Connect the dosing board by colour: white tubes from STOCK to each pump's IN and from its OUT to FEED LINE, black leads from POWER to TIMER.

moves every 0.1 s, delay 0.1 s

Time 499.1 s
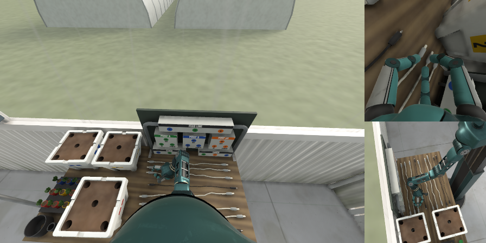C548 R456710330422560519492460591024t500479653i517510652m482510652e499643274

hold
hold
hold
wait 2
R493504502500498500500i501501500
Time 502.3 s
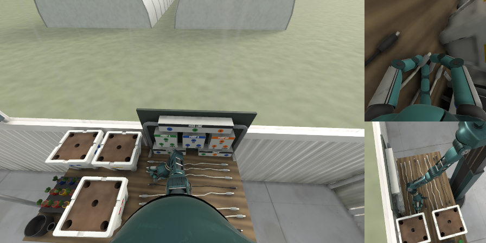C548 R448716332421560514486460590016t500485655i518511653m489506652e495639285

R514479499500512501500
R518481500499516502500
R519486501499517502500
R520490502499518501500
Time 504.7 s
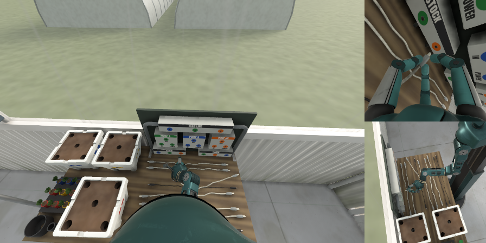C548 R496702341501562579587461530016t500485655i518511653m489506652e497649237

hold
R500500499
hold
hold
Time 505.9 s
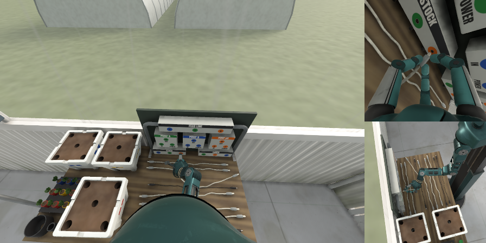C548 R497702347498560580586460532016t500485655i518511653m489506652e498649242

hold
hold
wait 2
R500500502
R500500504501500500500
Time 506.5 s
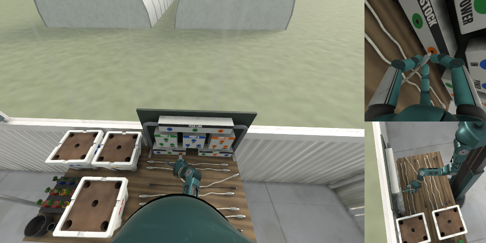C548 R497702347498560580586460532016t500485655i518511653m489506652e499649243

R500500505
R500500504
R500500504
R500500504
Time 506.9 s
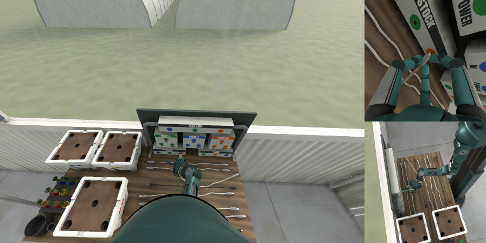C548 R497702349498559581586460532016t500485655i519511653m489506652e499649244

R501499503
R501499503
R500500502
hold
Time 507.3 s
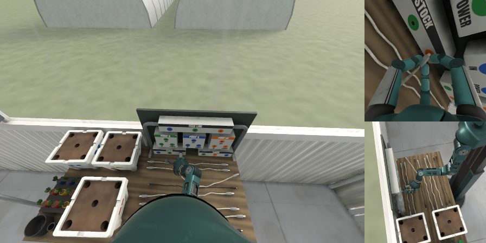C548 R497702350498559581586460532016t500485655i519511653m489506652e499649246

hold
R500500502
R500500504
R500499506
R500499507
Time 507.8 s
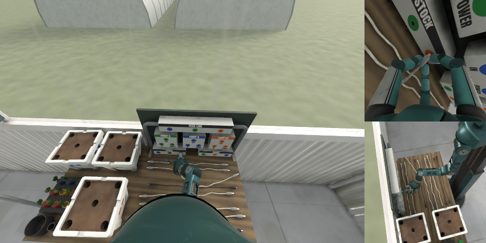C548 R497702351498559581586460532016t500485655i518511653m489506652e499649247

R500499507
R501499508
R501499508
hold
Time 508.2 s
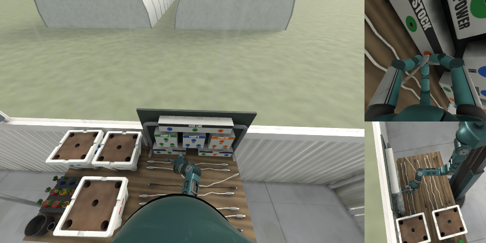C548 R497701352498559580586460532016t500485655i518511653m489506651e500649248

hold
R500498506
hold
hold
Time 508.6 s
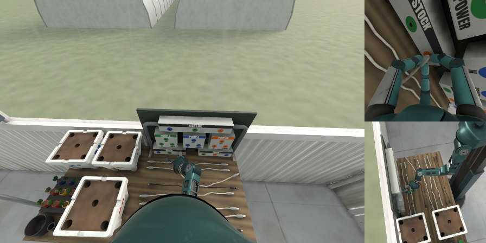C548 R497701353498560580586460532016t500485655i518511653m489506651e500649249

R501499506
hold
hold
R500500503t500515493m517490489
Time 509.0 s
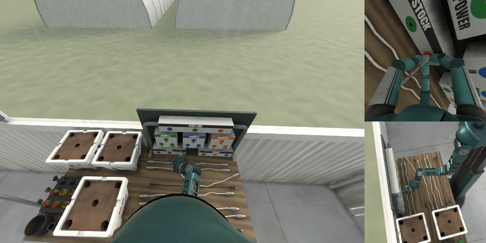C548 R497701353498560580586460532016t500485655i519511653m489506651e500649249

R500501499502500500500t500505498m506496497
R499503498508501500500t500499500m499500500
R499506498514502500500t500499500i501501500
R499506498518503500500t500499500i502501500m499501500
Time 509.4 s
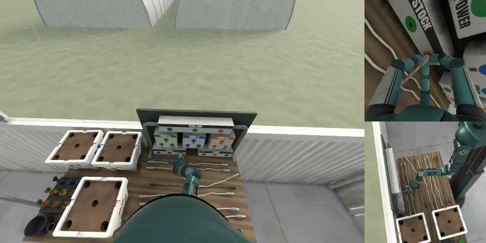C548 R497702352498555583586458529018t500483655i519511653m488507652e499649245

R499507498518503500500t500498499i503502500m498501500
R499508498517503500500t500496499i504502500m497502500
R499508498516503500500t500496499i502501500m497502499
R500505498510502499500t500498500i499500500
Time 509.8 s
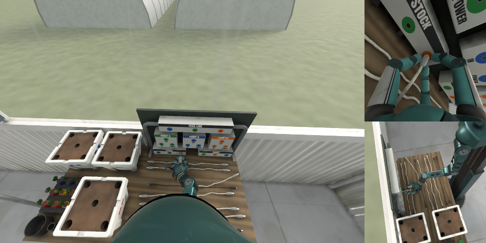C548 R497704352502531595587453513023t500481654i521512653m486508652e498649241

Rt500498499i498499500m499501500
Rt500500499i496498500
Rt500501499i496498500m499500501
Rt500506499i498499500m500500501
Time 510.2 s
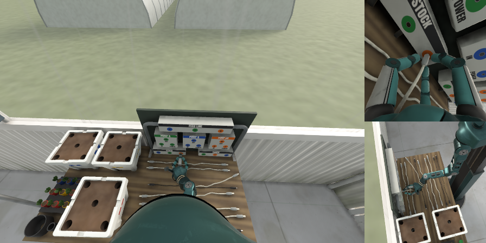C548 R497704351504523597587451508026t500478653i520511653m484509652e498649241

Rt500507499i495497500m503498501
Rt500507499
Rt500506500i495497500m504498500
Rt500500499i495497500m505497500
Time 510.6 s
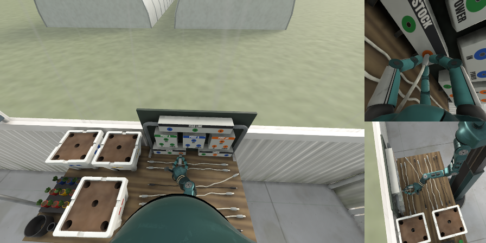C548 R497705351504523597587451508016t500485653i515509653m486508653e498649240

Rt500499500i495497500m505497500
Ri497499500m501500500
Rt500518492i480489487m520488486
Rt500532480i465480468m536479467
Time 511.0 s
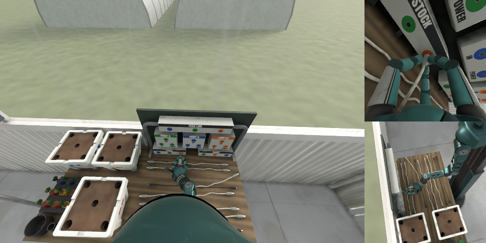C548 R497704351504523597587451508013t500484653i512507653m487507654e498649240

Rt500532479i465480466m536479466
R500500500t500530480i466480469m535480468
R500499501
R500499504i467481470
